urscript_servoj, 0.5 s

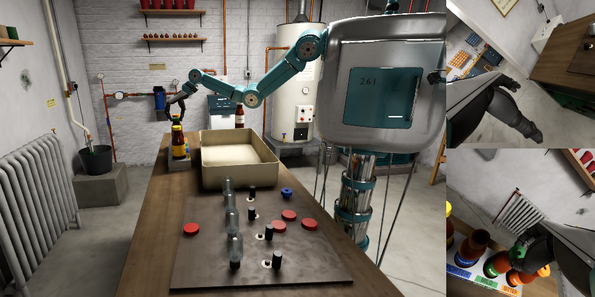R joints -16 41 90 72 29 -75 -13, 49 -821 184, 2 -2 -100, 36 -93 3, 28, tips 15 26 124, 24 67 125, 7 69 125. L joints 64 38 -68 125 38 -97 73, 436 131 259, 0 0 -100, -100 0 0, 96, tips 15 12 123, 21 -106 124, 4 -106 125. Torso joints 473. Base. Camera 1066 -167 453, -87 -35 -34, -37 93 -1
servoj([-0.2765, 0.7168, 1.5726, 1.2596, 0.5012, -1.3079, -0.2268]) # right
rq_move(182) # right
set_thumb([0.015, 0.026, 0.124]) # right
set_index([0.024, 0.067, 0.125]) # right
set_middle([0.007, 0.069, 0.125]) # right
servoj([1.1236, 0.6677, -1.1791, 2.1886, 0.6646, -1.6958, 1.2787]) # left
rq_move(0) # left
set_thumb([0.015, 0.012, 0.123]) # left
set_index([0.021, -0.106, 0.124]) # left
set_middle([0.004, -0.106, 0.125]) # left
set_torso([0.473])
set_base([0.000, 0.000, 0.0000])

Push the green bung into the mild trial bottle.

servoj([-0.2863, 0.7308, 1.5821, 1.2770, 0.5038, -1.3475, -0.2139]) # right
rq_move(152) # right
set_thumb([0.015, 0.018, 0.124]) # right
set_index([0.024, 0.075, 0.125]) # right
set_middle([0.007, 0.076, 0.125]) # right
servoj([1.1247, 0.6677, -1.1784, 2.1893, 0.6654, -1.6967, 1.2787]) # left
set_base([0.000, 0.000, -0.0001])
